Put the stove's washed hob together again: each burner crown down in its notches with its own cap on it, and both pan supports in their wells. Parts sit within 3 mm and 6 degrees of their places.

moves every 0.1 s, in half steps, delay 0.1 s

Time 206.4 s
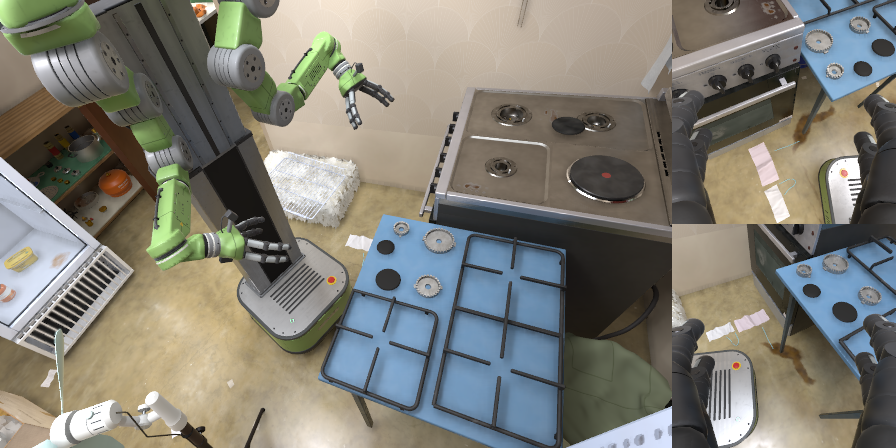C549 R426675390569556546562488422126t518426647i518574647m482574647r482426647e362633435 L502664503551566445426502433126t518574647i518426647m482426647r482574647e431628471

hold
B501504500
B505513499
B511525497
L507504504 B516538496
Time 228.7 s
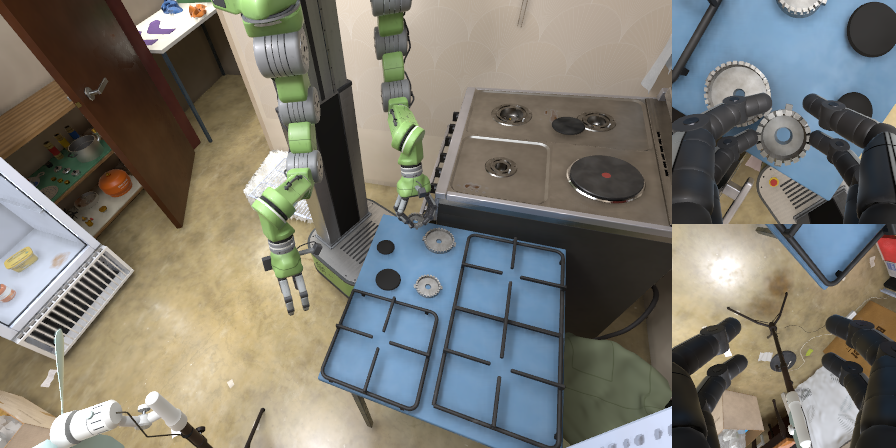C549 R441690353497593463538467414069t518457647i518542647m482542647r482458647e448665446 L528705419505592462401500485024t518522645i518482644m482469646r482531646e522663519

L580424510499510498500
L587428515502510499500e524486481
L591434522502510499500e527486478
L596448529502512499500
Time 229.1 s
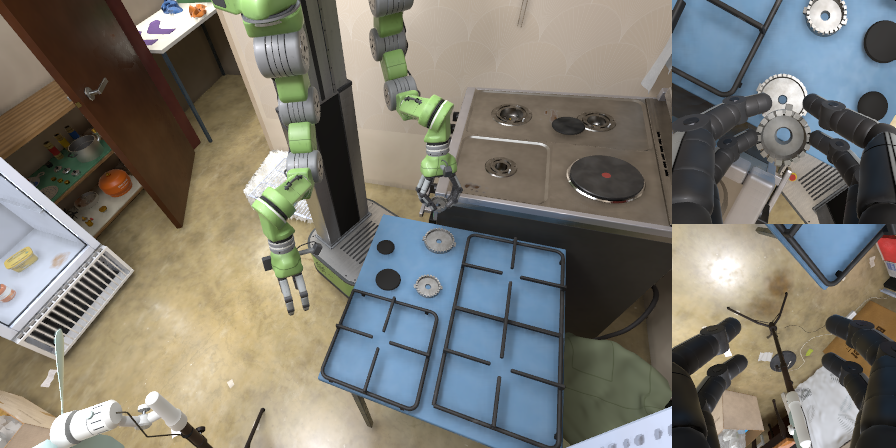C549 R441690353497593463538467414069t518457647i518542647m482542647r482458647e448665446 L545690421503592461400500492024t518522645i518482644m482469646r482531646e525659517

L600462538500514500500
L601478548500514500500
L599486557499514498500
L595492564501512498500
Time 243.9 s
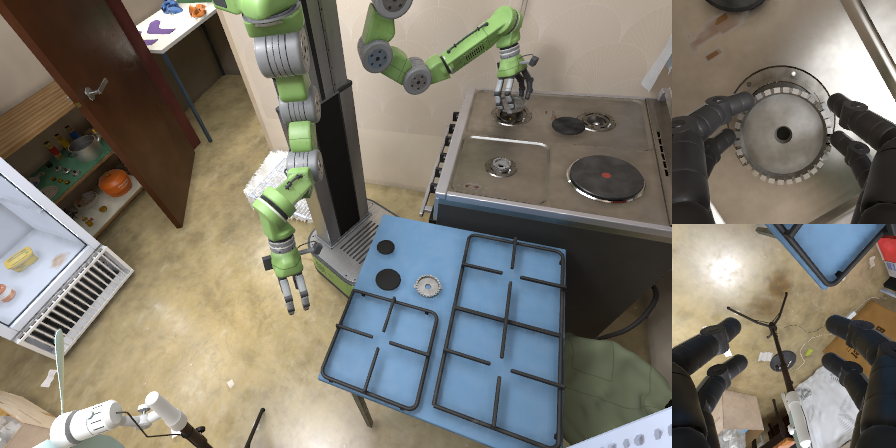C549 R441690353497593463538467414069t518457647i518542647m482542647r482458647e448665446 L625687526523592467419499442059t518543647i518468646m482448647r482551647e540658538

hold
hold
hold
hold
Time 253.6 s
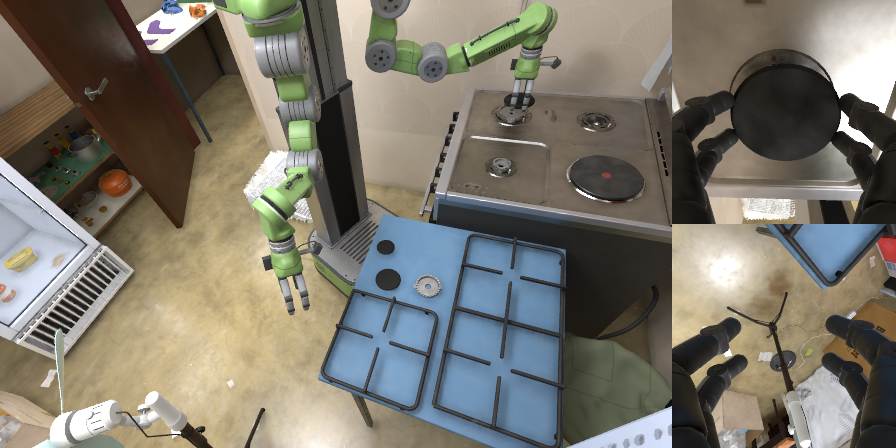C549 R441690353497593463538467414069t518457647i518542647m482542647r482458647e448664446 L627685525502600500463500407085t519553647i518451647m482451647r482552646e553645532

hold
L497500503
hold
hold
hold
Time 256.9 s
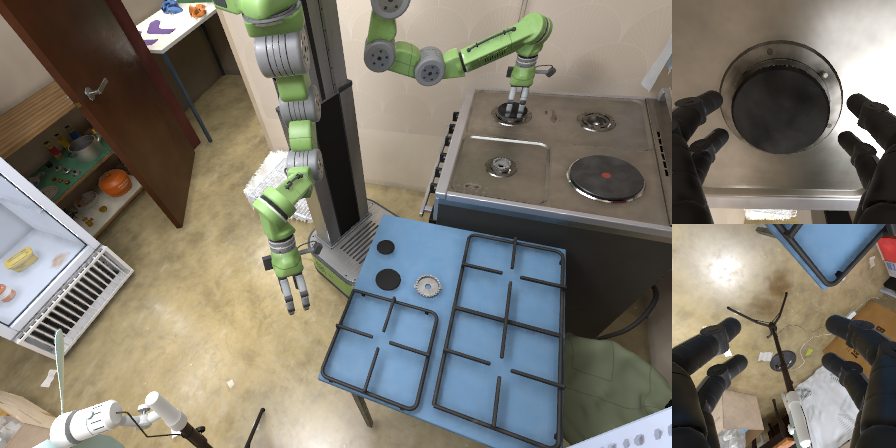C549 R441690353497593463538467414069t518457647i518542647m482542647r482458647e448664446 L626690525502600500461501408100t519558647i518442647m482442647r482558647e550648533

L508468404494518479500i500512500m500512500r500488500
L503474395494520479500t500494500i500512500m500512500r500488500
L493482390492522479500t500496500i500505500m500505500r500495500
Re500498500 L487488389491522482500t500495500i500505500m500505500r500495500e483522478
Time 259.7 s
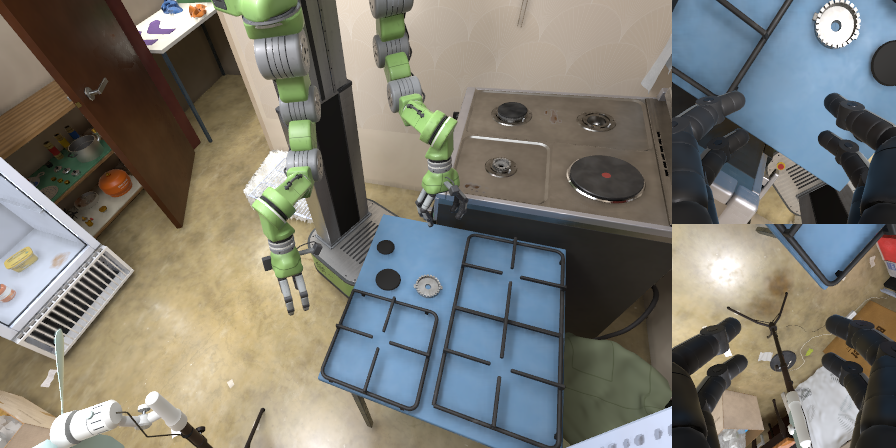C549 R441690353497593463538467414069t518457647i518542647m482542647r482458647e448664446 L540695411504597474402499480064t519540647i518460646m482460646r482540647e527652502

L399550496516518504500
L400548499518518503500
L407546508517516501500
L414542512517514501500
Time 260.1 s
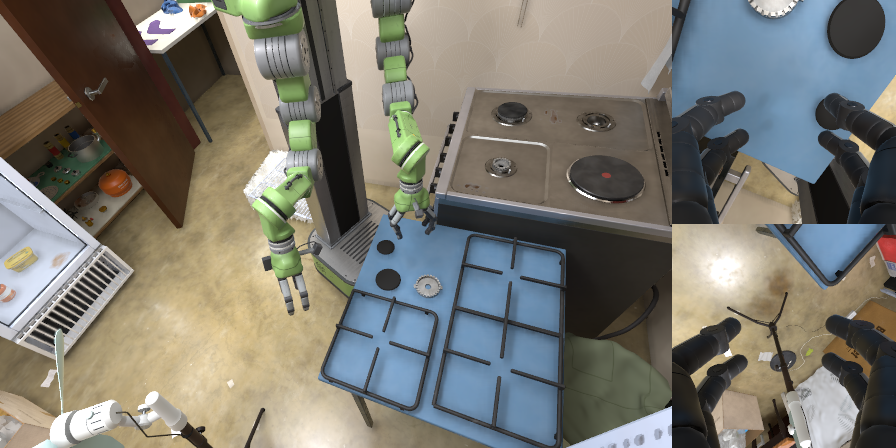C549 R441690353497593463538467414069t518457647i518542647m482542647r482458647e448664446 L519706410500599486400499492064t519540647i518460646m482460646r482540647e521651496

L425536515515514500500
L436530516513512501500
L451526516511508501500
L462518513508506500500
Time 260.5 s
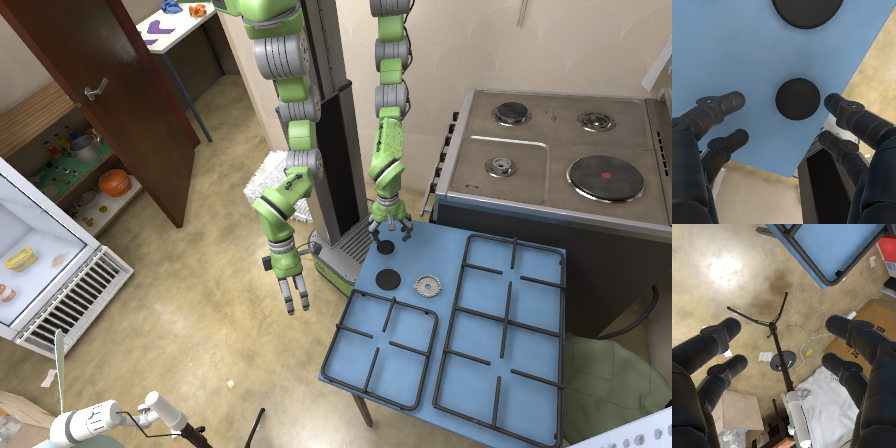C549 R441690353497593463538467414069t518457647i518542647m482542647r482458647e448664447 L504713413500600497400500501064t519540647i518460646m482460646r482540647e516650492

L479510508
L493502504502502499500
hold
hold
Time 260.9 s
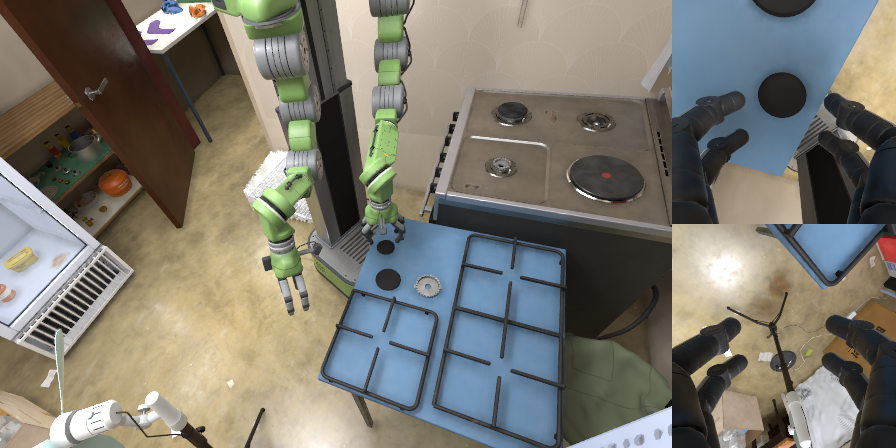C549 R441690353497593463538467414069t518457647i518542647m482542647r482458647e448664447 L501716414501600500400501503064t519540647i518460646m482460646r482540647e514649490

hold
hold
L501520502
L502542501499498502500
L505550503
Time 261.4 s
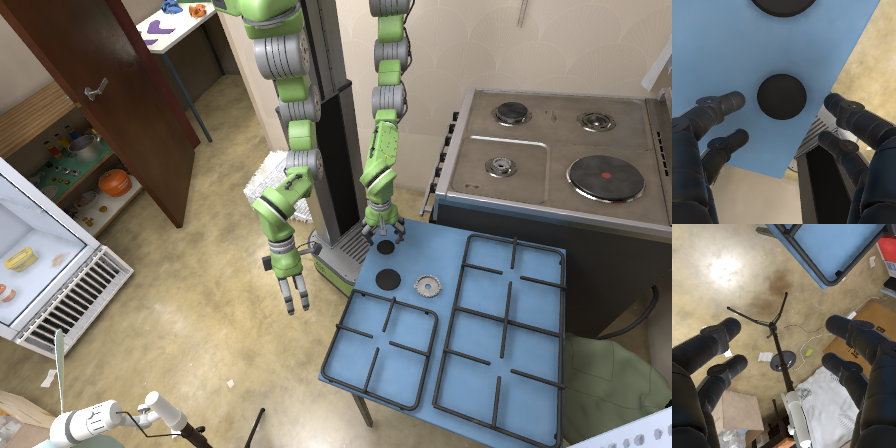C549 R441690353497593463538467414069t518457647i518542647m482542647r482458647e448664447 L501718414500600500400500503064t519540647i518460646m482460646r482540647e514649490

L502540501
L501534502
L501530502
L501522504
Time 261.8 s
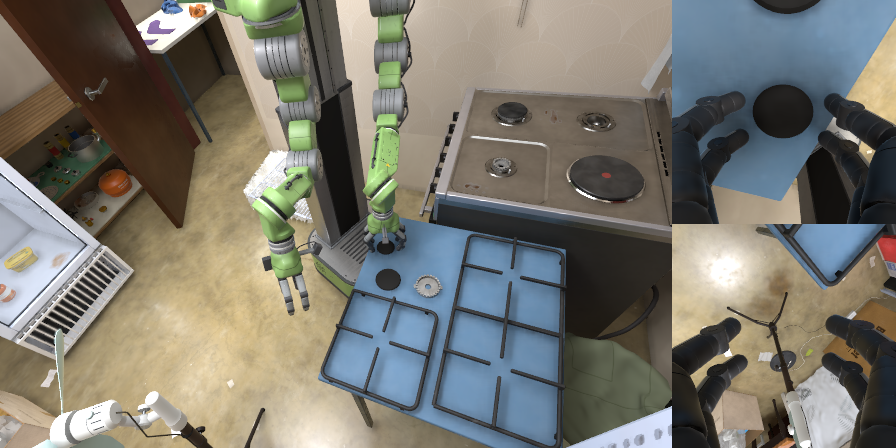C549 R441690353497593463538467414069t518457647i518542647m482542647r482458647e448664447 L501726414499600500400499502064t519540647i518460646m482460646r482540647e514651489

L501510502
hold
hold
hold
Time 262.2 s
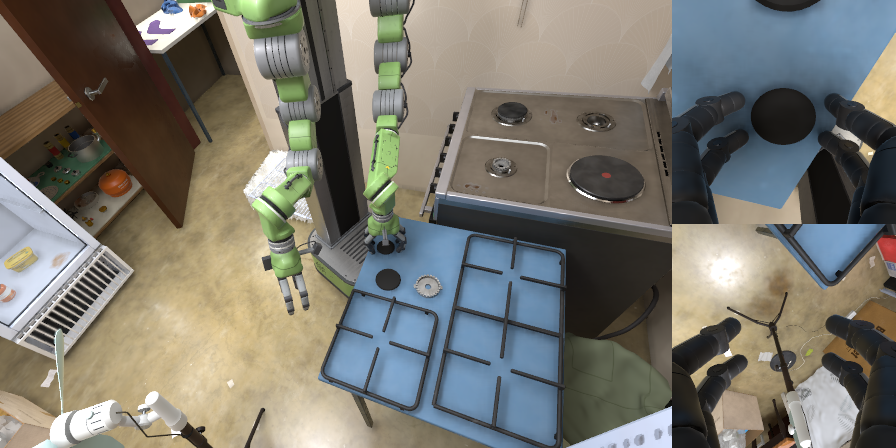C549 R441690353497593463538467414069t518457647i518542647m482542647r482458647e448664447 L501729414500600500400500503064t519540647i518460646m482460646r482540646e514652489

Lt500494499i500506500m500506500r500494500
Lt500489499i500511500m500511500r500489500
Lt500488500i500512500m500512500r500488500
Lt500490500i500511500m500512500r500488500
Lt500497500i500505500m500505500r500495500
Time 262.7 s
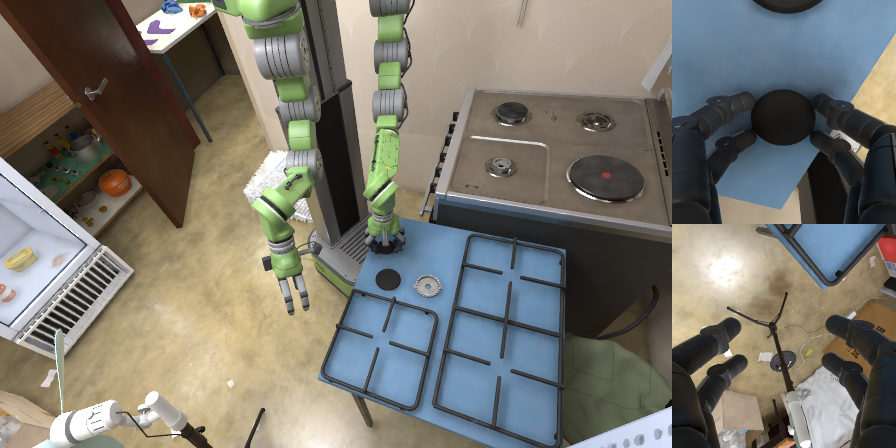C549 R441690353497593463538467414069t518457647i518542647m482542647r482458647e448664446 L501729414500600500400500503044t519529647i518469646m482468646r482531646e514652489

Lt500495498i500508498m500509498r500492498
Lt500492497i500513496m500514496r500488496
Lm500513497r500488497
L501498504i500511497
L501488504
L501474504
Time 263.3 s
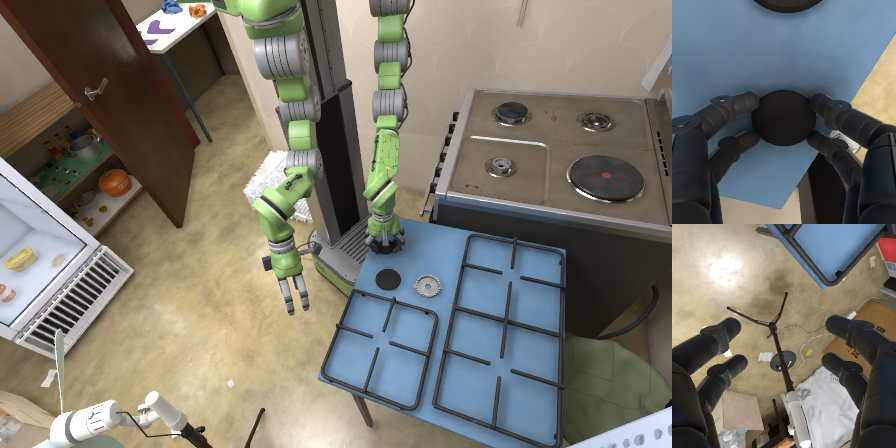C549 R441690353497593463538467414069t518457647i518542647m482542647r482458647e448664446 L501729414500600500400500503041t519528646i518472646m482470646r482530646e514652489

L499460502
L499454504
L501448502
L501458502
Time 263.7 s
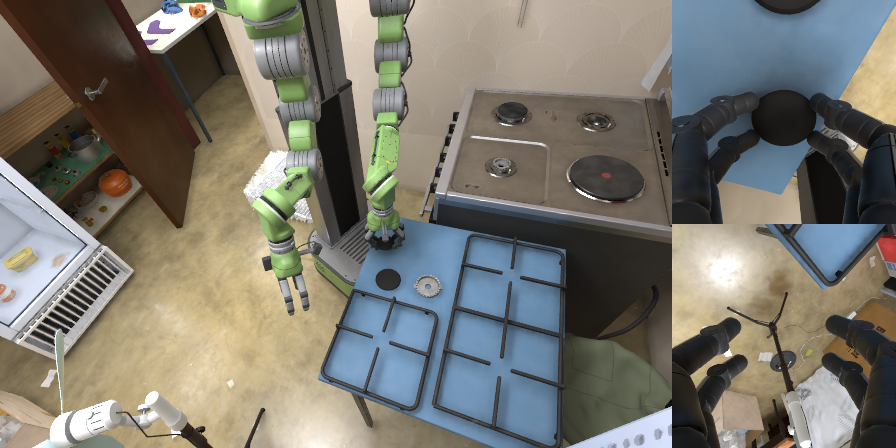C549 R441690353497593463538467414069t518457647i518542647m482542647r482458647e448664447 L501722414499600499400499503041t519528646i518472646m482470646r482530646e514651490

L501476502
hold
hold
hold
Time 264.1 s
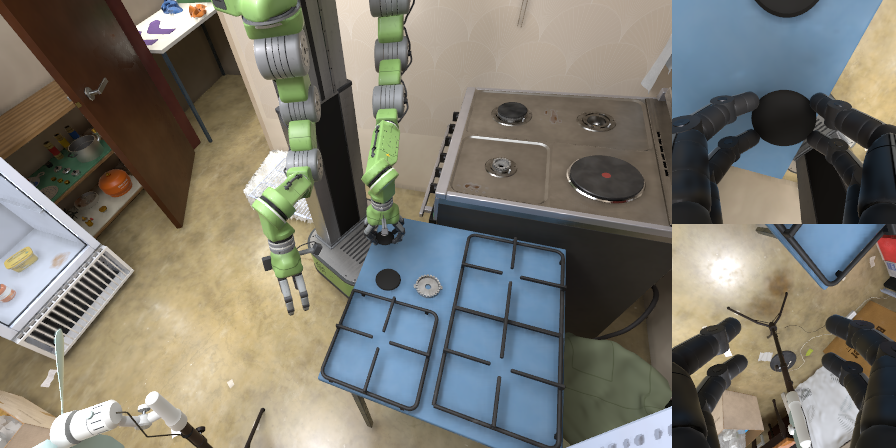C549 R441690353497593463538467414069t518457647i518542647m482542647r482458647e448664447 L501717414499600499400499503041t519528646i518472646m482470646r482530646e514649491

hold
hold
hold
L501500504
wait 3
L520484503494500500500
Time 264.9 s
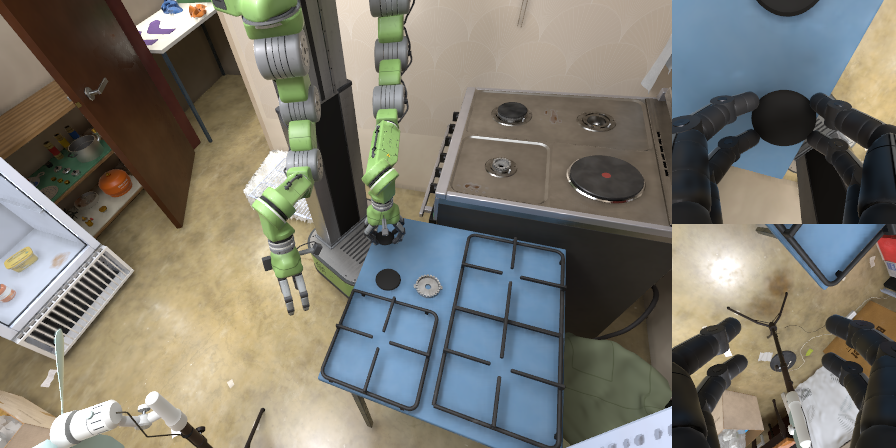C549 R441690353497593463538467414069t518457647i518542647m482542647r482458647e448664447 L501717414499600500400499503041t519528646i518472646m482470646r482530646e514649491

L542470502488498501500
L567456508482498501500
L579448515479496500500
L588442523479496498500
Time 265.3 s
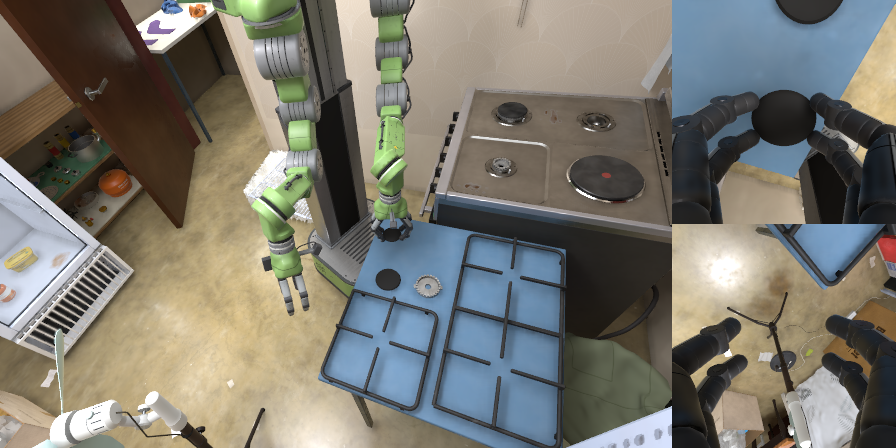C549 R441690353497593463538467414069t518457647i518542647m482542647r482458647e448664447 L507713414499600494400499502041t519528646i518472646m482470646r482530646e518651496

L591438528480496497500e526514555
L591438534484496494500e521510552
L590438539486496494500e517504545
L589440543490494493500e515500539
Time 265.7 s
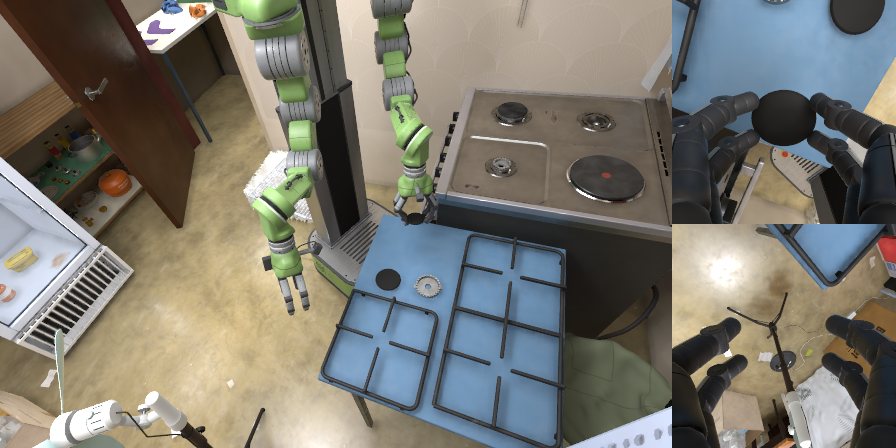C549 R441690353497593463538467414069t518457647i518542647m482542647r482458647e448664446 L527700419501597478400500499041t519528646i518472646m482470646r482530646e523653508

L590444547493494491500
L593452550495494491500
L596462552498494492500
L599476555502494493500
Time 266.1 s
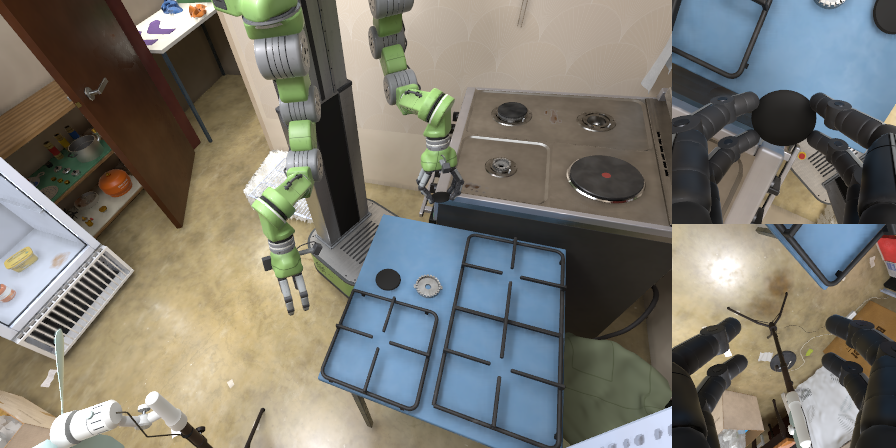C549 R441690353497593463538467414069t518457647i518542647m482542647r482458647e448664446 L546688427506596471400505495041t519528646i518472646m482470646r482530646e526653517

L601484556506494492500
L601492554511492495500
L603494554513492496500
L601496556517492501500
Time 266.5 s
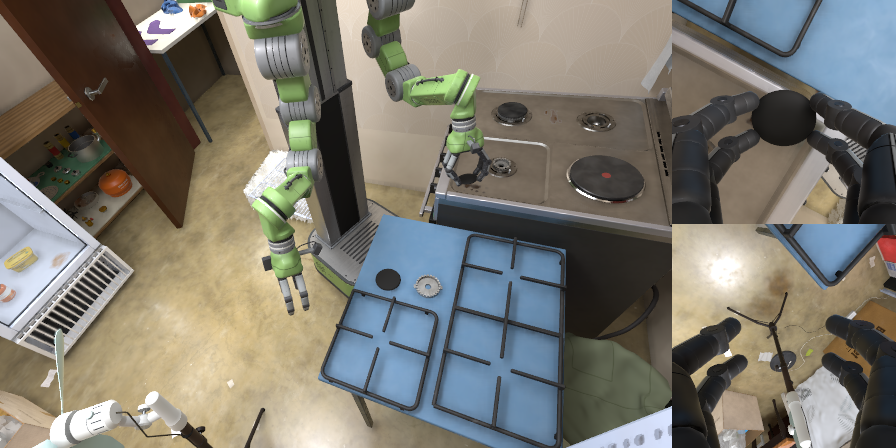C549 R441690353497593463538467414069t518457647i518542647m482542647r482458647e448664446 L567684438511596474401509491041t519528646i518472646m482470646r482530646e529652519

L598496559520494503500e540484478
L587498558521494507500e543482477
L575500558519496509500e546480479
L559502552518496512500
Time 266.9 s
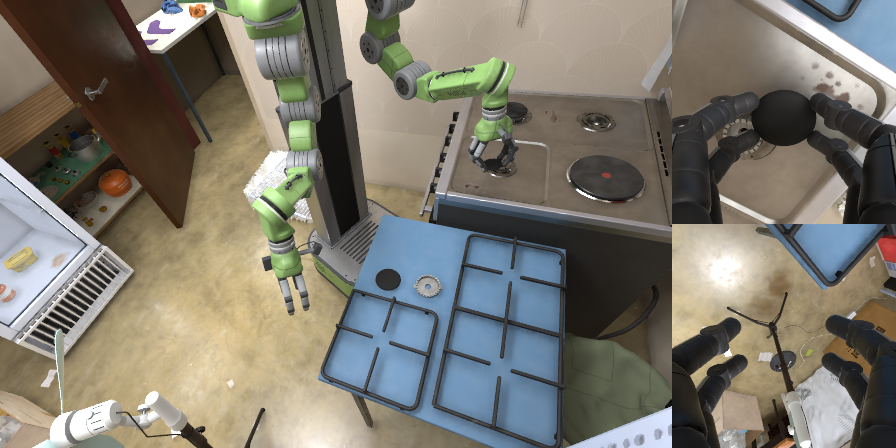C549 R441690353497593463538467414069t518457647i518542647m482542647r482458647e448664446 L586684450509599487401508488041t519528646i518472646m482470646r482530646e537648516

L547508547515496510500
L531512537513496509500
L520512527508498506500
L509508516505500503500
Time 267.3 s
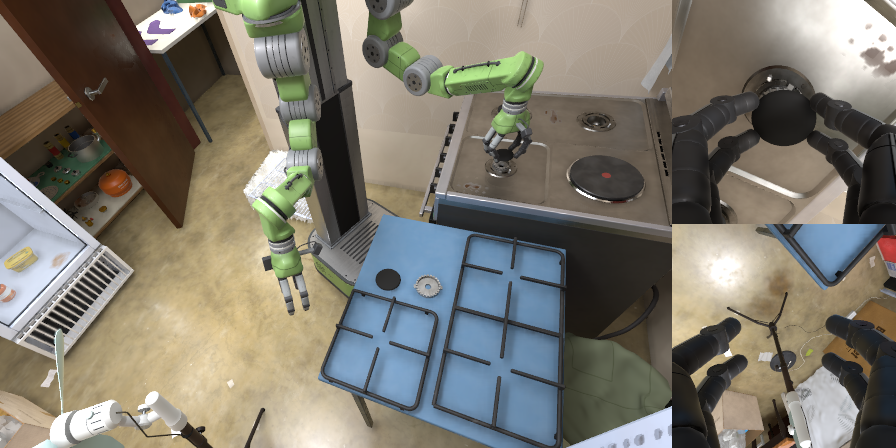C549 R441690353497593463538467414069t518457647i518542647m482542647r482458647e448664447 L596686459501600498401501486041t519528646i518472646m482470646r482530646e543644513

hold
hold
hold
hold
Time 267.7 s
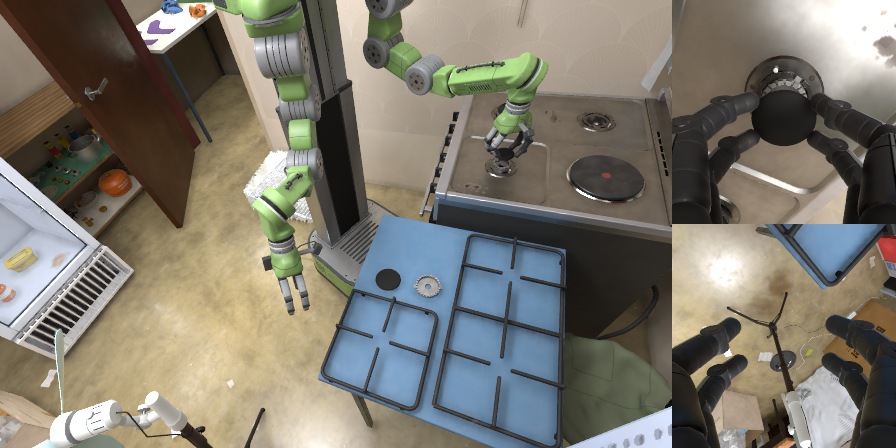C549 R441690353497593463538467414069t518457647i518542647m482542647r482458647e448663447 L598687461500600500401500486041t519528646i518472646m482470646r482530646e544644513

L501516502
L501530502
L499532502
L498524501
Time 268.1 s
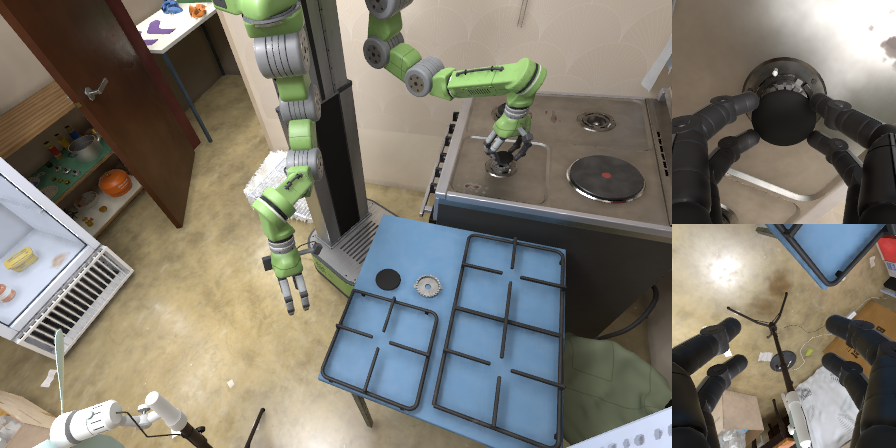C549 R441690353497593463538467414069t518457647i518542647m482542647r482458647e448664447 L598691461500600500401500486041t519528646i518472646m482470646r482530646e544646513

L498520501
L501518502
L499512502
L499506502
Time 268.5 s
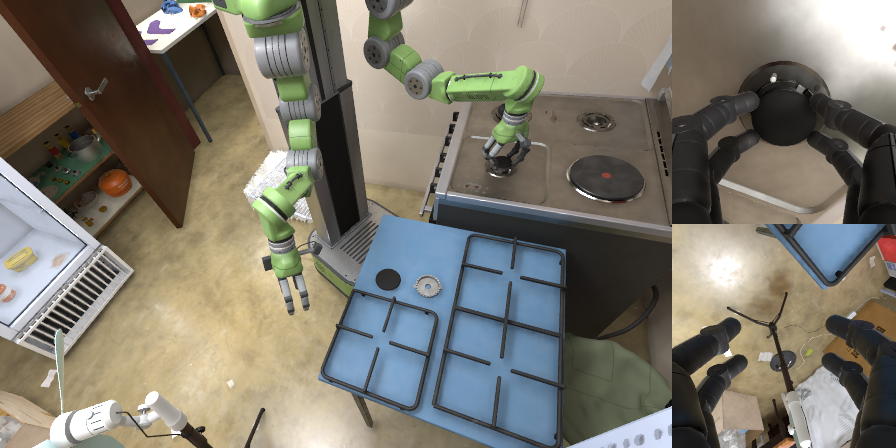C549 R441690353497593463538467414069t518457647i518542647m482542647r482458647e448663447 L598695461500600500401500486041t519528646i518472646m482470646r482530646e544648514

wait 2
Lt499495499i501508498m501509498r501491498
Lt500498500i500503500m500503500r500497500
L501500502t500501500i500499500m500499500r500501500
Lt500501500i500499500m500499500r500501500
Lt500502500i500498500m500498500r500502500
Lt500502500i500498500m500498500r500502500
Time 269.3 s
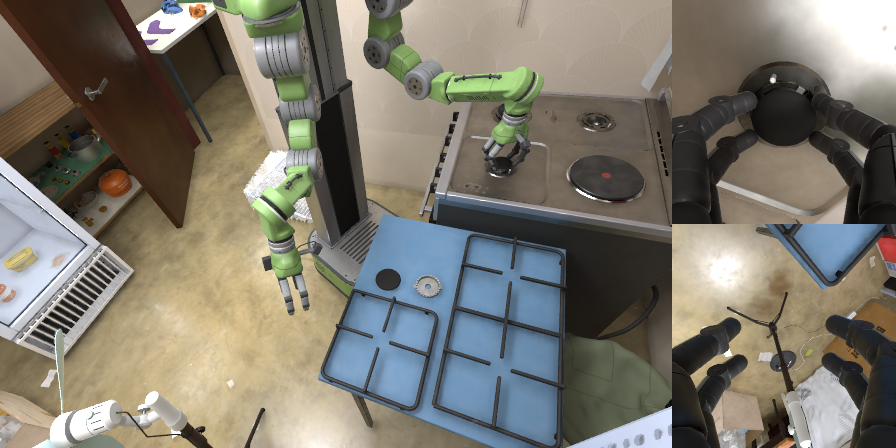C549 R441690353497593463538467414069t518457647i518542647m482542647r482458647e448663447 L597696461500600500401500486044t519530646i518470646m482468646r482531646e544648514

Lt500506500i500494500m500494500r500506500
Lt500506500i500494500m500495500
Li500495500
hold
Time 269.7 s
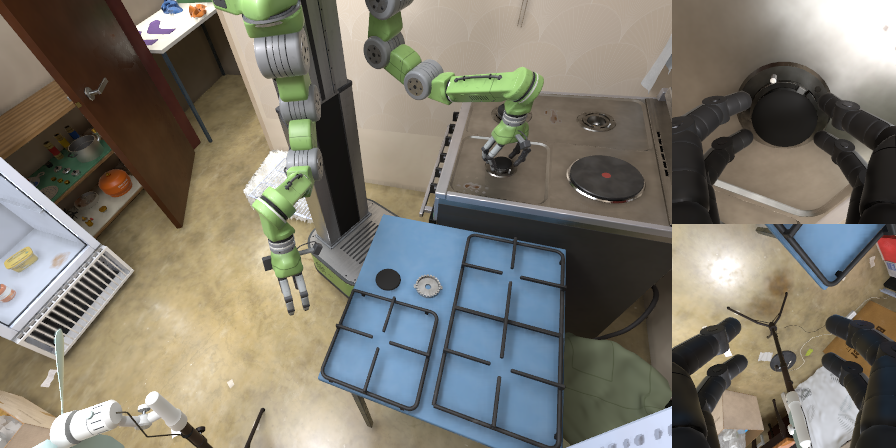C549 R441690353497593463538467414069t518457647i518542647m482542647r482458647e448663447 L598696461500600500401500486055t519536646i518464646m482464646r482536646e543649514

L499496502
L501478502
L501460502
L501450502
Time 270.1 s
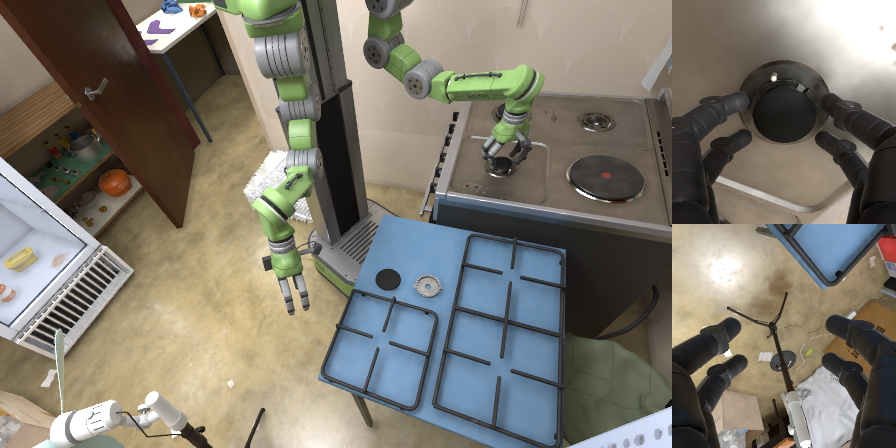C549 R441690353497593463538467414069t518457647i518542647m482542647r482458647e448664447 L598693461500600500401500486058t519537646i518463646m482463646r482537646e544648514

L499456502
L499470502
hold
hold
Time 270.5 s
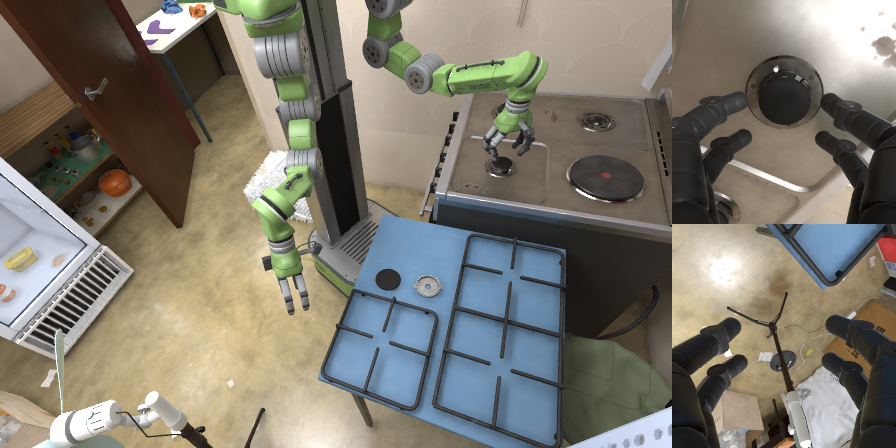C549 R441690353497593463538467414069t518457647i518542647m482542647r482458647e448663447 L598686461500600500401500486058t519537646i518463646m482463646r482537646e544643513

hold
B500501497
B501503487
B503506472
B504509457
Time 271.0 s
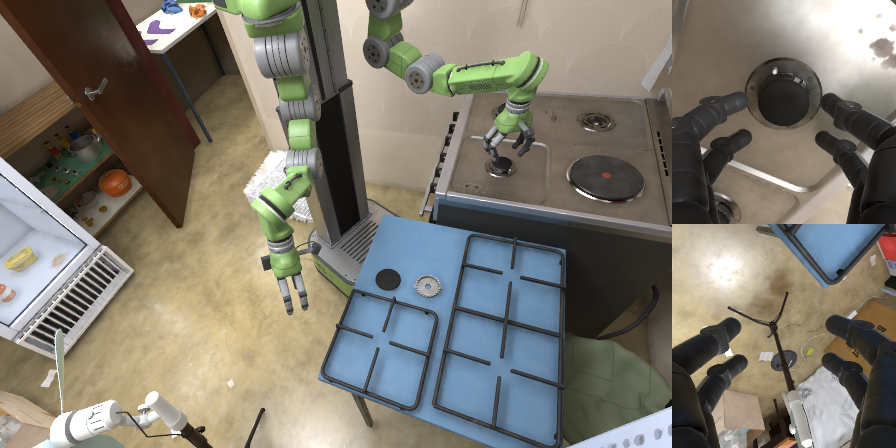C549 R439690354497593463537467413069t518457647i518542647m482542647r482458647e448663447 L597686459500600500401500487058t519537646i518463646m482463646r482537646e545643512

B505512444
B506514434
B507516427
B508516423
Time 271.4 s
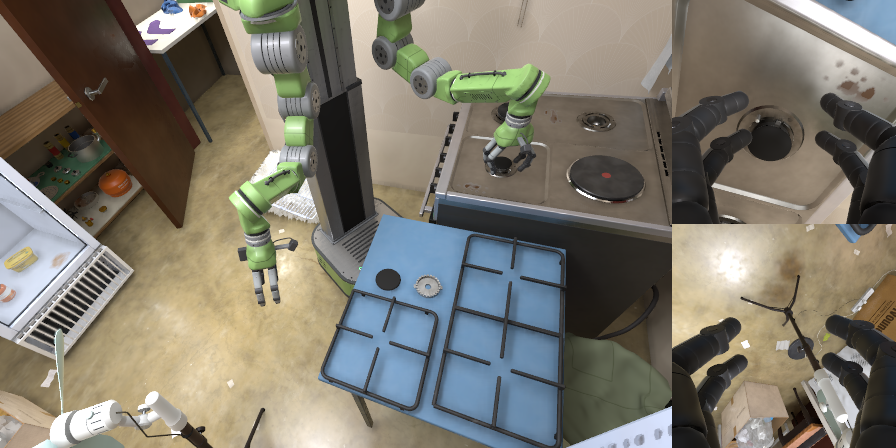C549 R421690362491593464524467409069t518457647i518542647m482542647r482458647e442663453 L592686443500600500400500502058t519537646i518463646m482463646r482537646e548643503

B508516423
B507516426
B506515432
B505512441
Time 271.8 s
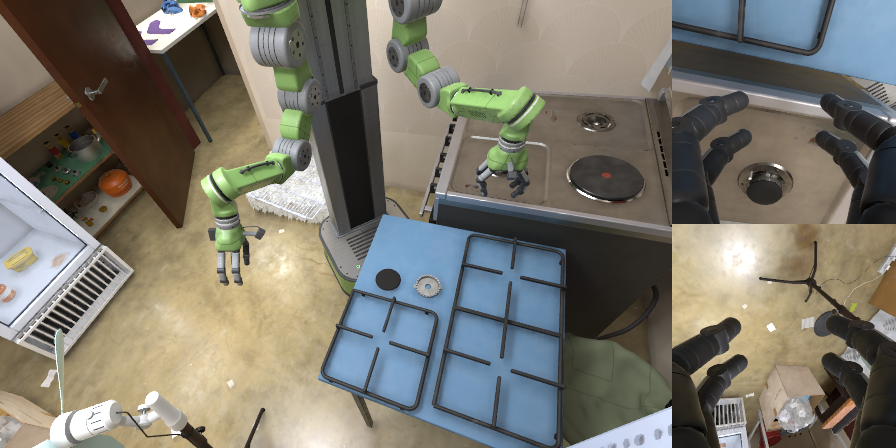C549 R396690379484593467504467406069t518457647i518542647m482542647r482458647e437663463 L581686421500600500403500523058t519537646i518463646m482463646r482537646e550643489

B505510452
B503507466
B502504482
hold
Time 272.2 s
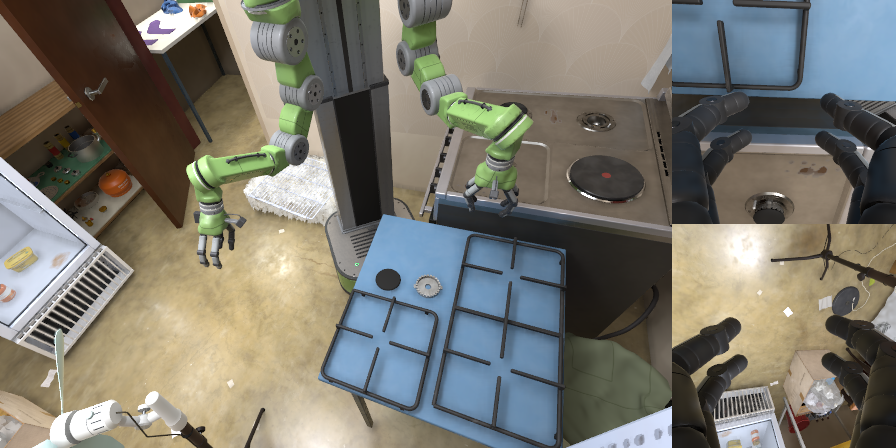C549 R381690392479593469490467406069t518457647i518542647m482542647r482458647e434663470 L571686408500600500407500537058t519537646i518463646m482463646r482537646e550643480

hold
L498500501t500501500i500499500m500499500 B500500500
L485508490494494500500t500507500i500493500m500493500r500506500
L471520477488488501500t500512500i500488500m500488500r500512500
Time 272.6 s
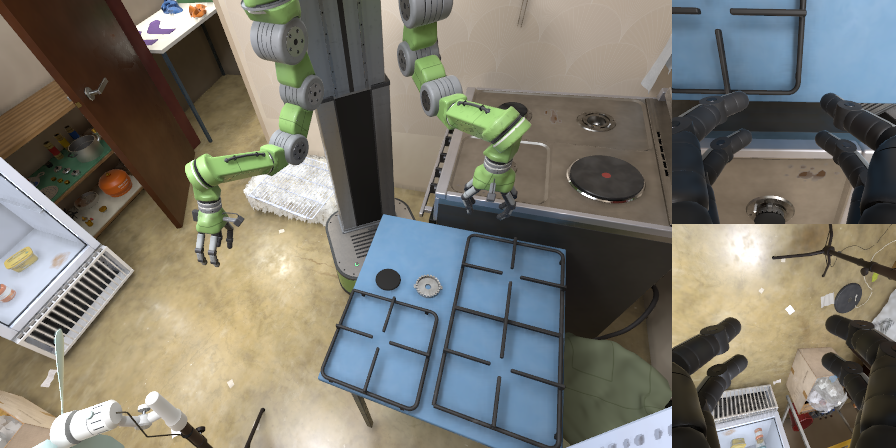C549 R380690393479593469489467406069t518457647i518542647m482542647r482458647e434663470 L570686407500600500407500538058t519537646i518463646m482463646r482537646e550643479

L453532468482482503500
L441538461478478504500i500494500m500494500
L430544458476472505500
L426546459476470505500
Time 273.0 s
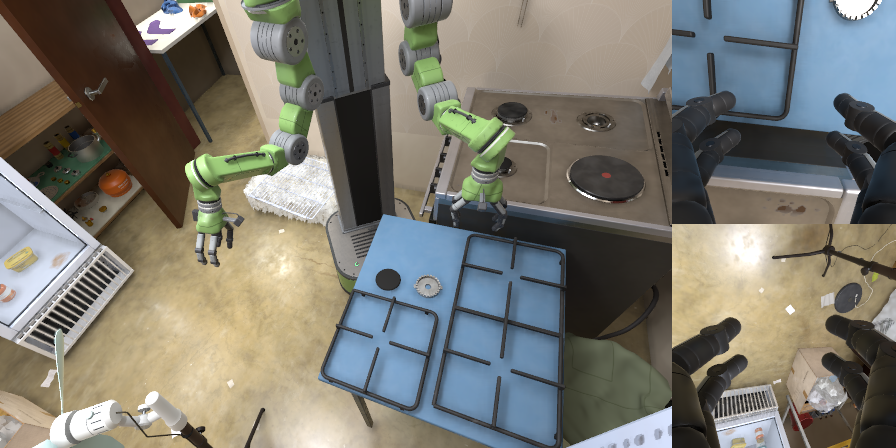C549 R380690393479593469489467406069t518457647i518542647m482542647r482458647e434663470 L561692400499599490404502527081t519549646i518452646m482452646r482548646e547648480

L424546459479468506500
L424546461479466506500
L424544461479466506500
L427542463481466505500
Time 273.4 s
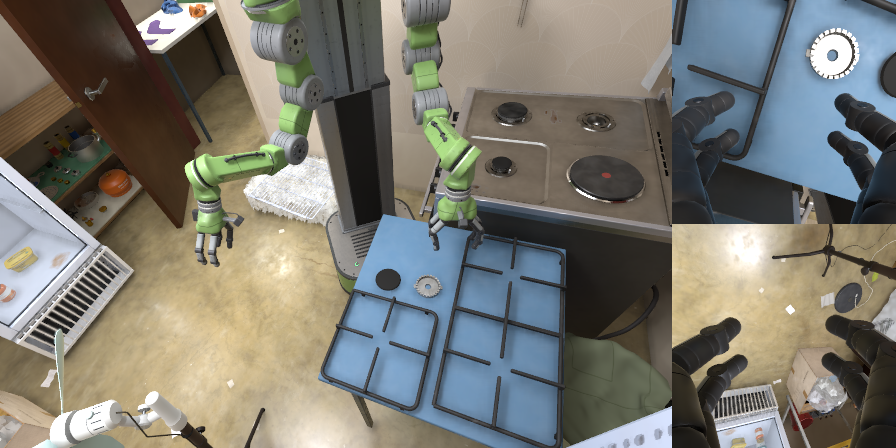C549 R380690393479593469489467406069t518457647i518542647m482542647r482458647e434663470 L546701391500597476400501504081t519549646i518451646m482452646r482549646e543653482

L435538462482468503500
L444534466484468501500
L458526470485474498500
L471520477489478497500
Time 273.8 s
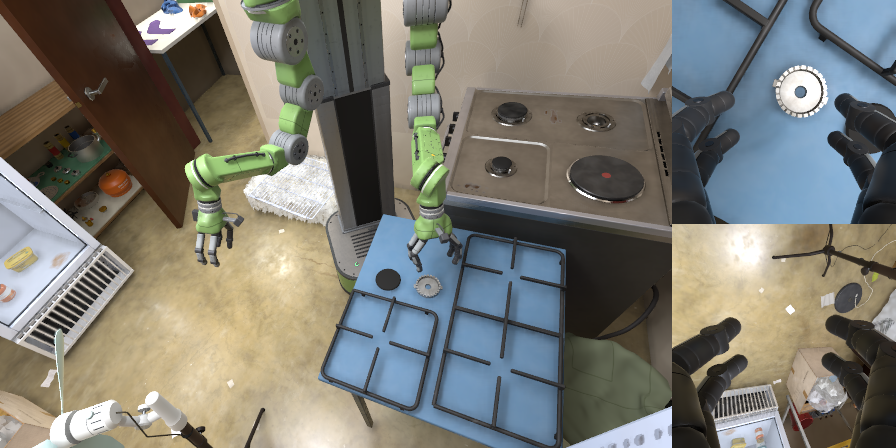C549 R380690393479593469489467406069t518457647i518542647m482542647r482458647e434663470 L532709383506594466402499481081t519549646i518451646m482452646r482549646e538655481

L481514485491482496500
L488508489491488496500
L495504495495494497500
L498500499498498499500
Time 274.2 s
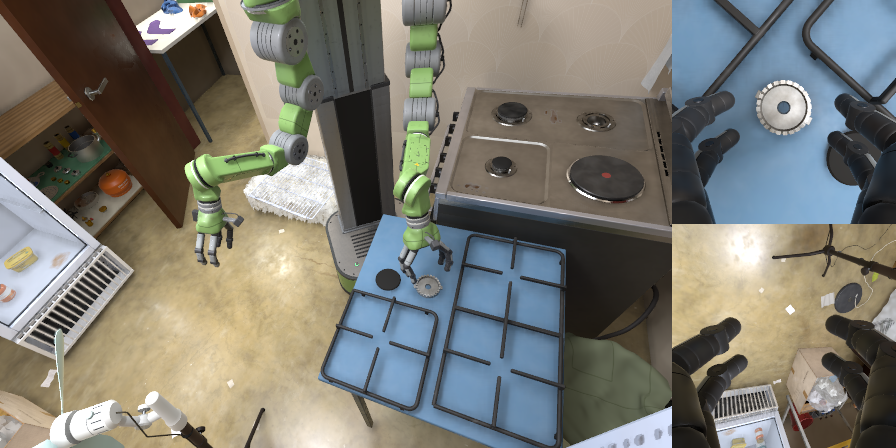C549 R380690393479593469489467406069t518457647i518542647m482542647r482458647e434663470 L528713379512591461405499469081t519549646i518451646m482452646r482549646e536656479

hold
hold
L507520494
L510540485
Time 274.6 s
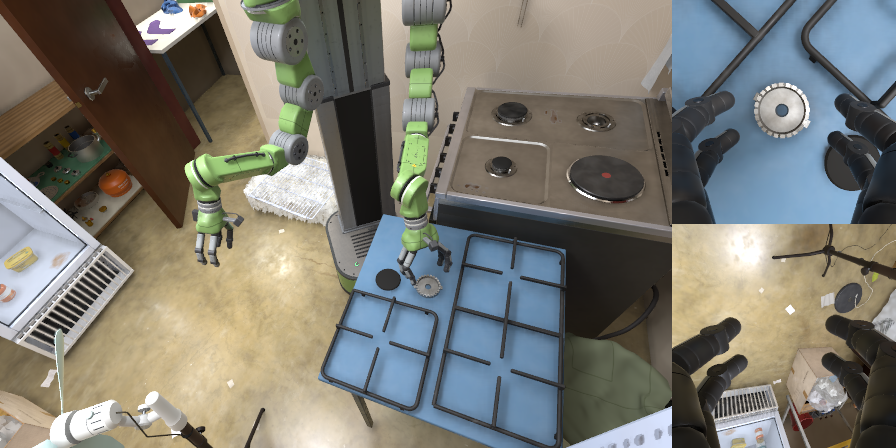C549 R380690393479593469489467406069t518457647i518542647m482542647r482458647e434663470 L527713378514590460405500467081t519549646i518451646m482452646r482549646e535656479

L512546482
L510536485
L507530488
L505526490t500495500i500503500m500503500r500496500
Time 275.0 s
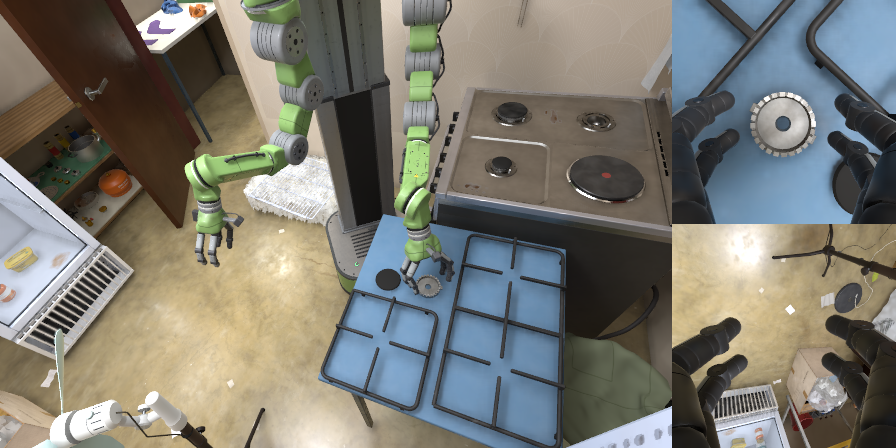C549 R380690393479593469489467406069t518457647i518542647m482542647r482458647e434663470 L529721375514591460405500467081t519549646i518451646m482452646r482549646e535657475

L505518495t500490500i500509500m500509500r500491500
L504510499t500487500i500513500m500512500r500487500
L502502499t500489500i500512500m500512500r500487500
Lt499500500i500502500m500502500r500497500
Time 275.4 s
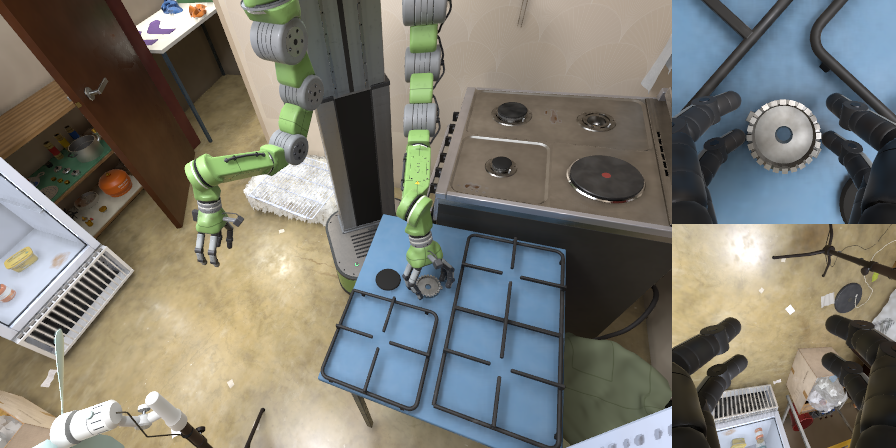C549 R380690393479593469489467406069t518457647i518542647m482542647r482458647e434663470 L530725373514591460405500467069t519542646i518457646m482457646r482543646e535657473

Lt499500500i500503500m500507500r500493500
Lt500497500i500508499m500513499r500487499
Lt500494499m500514498r500486498
Li500507499
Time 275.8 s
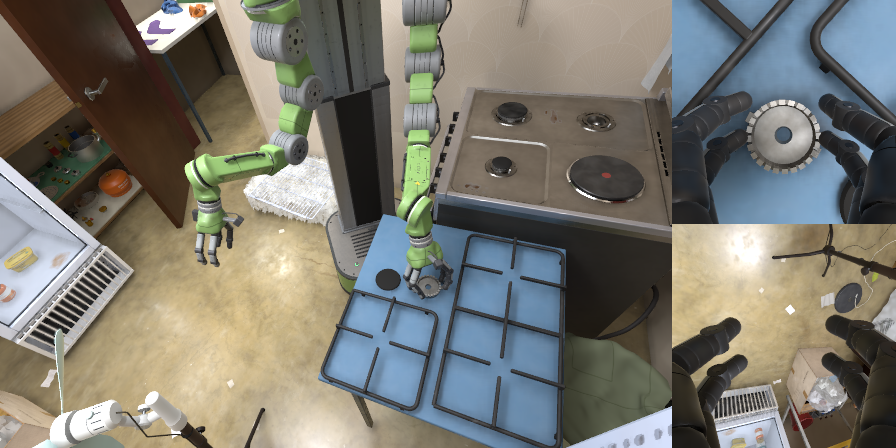C549 R380690393479593469489467406069t518457647i518542647m482542647r482458647e434663470 L530725373514590460405500468050t518534646i518468646m482459647r482540647e535657473

hold
hold
L501490502
L501478502
L501464502
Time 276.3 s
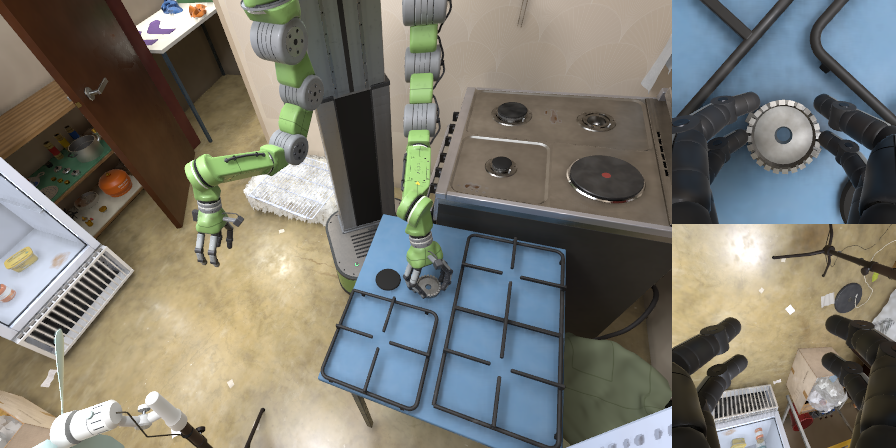C549 R380690393479593469489467406069t518457647i518542647m482542647r482458647e434664470 L530725373514591460405500468043t518531645i518472645m482460646r482540646e535657473

L501458504
L502452501
L502450501e499494498
L502466501e499498496
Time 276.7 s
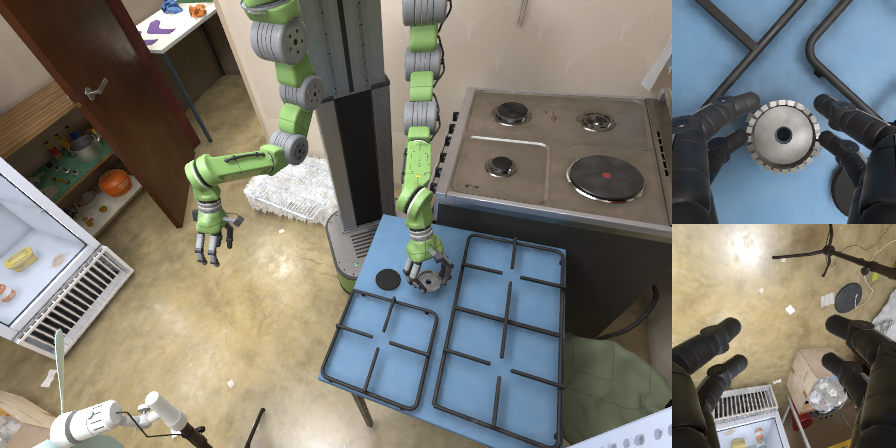C549 R380690393479593469489467406069t518457647i518542647m482542647r482458647e434663470 L530717373514590459405500468043t518531645i518473645m482460646r482540646e535655474

Le499500496
L501498502
hold
hold
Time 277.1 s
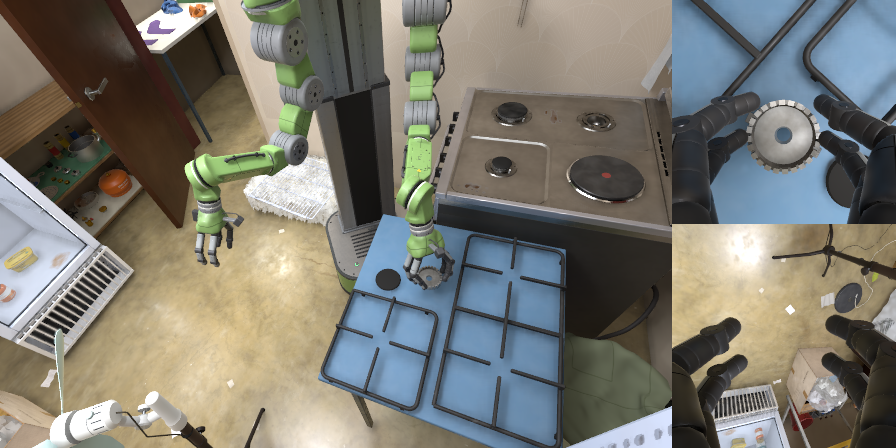C549 R380690393479593469489467406069t518457647i518542647m482542647r482458647e434664470 L530713373514590460405500468043t518531645i518473645m482460646r482540646e535655474

hold
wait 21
L520482505500496500500
L540466509500492500500
L566454514500488500500
